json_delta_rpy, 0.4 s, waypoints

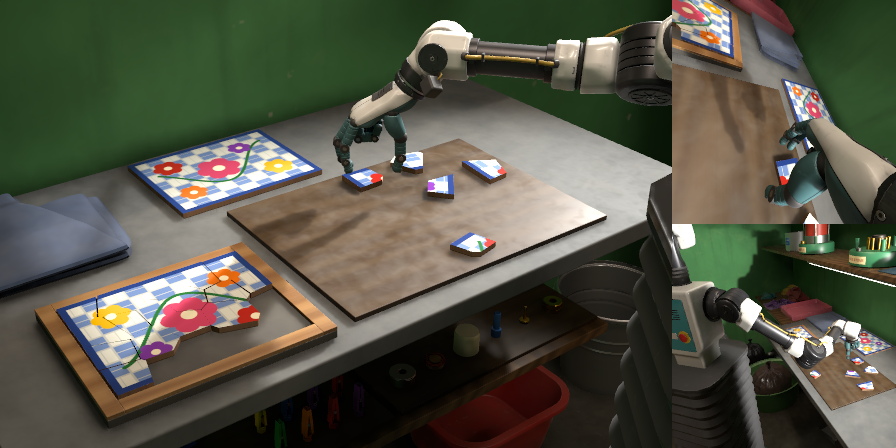R 460 -565 919, 1 0 -100, 100 1 1, 63, tips 15 8 125, 24 86 125, 6 86 125, -10 40 66, -21 39 60. Base. Camera 400 825 1599, 8 -87 -49, -100 -8 -1

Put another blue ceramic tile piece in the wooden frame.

{"arm": {"position": {"x": -55.9, "y": -120.7, "z": -13.2}, "rotation": {"roll": -0.2, "pitch": 0.7, "yaw": -10.8}, "grip": 0.66, "thumb": {"thumb_x": 0.1, "thumb_y": -0.3, "thumb_z": 0.0}, "index": {"index_x": 0.0, "index_y": 0.7, "index_z": 0.2}, "middle": {"middle_x": 0.0, "middle_y": 0.7, "middle_z": 0.0}, "little": {"little_x": 0.2, "little_y": 0.0, "little_z": 0.1}}, "base": {"forward": -0.1, "left": 0.0, "turn_left": 0.0}}
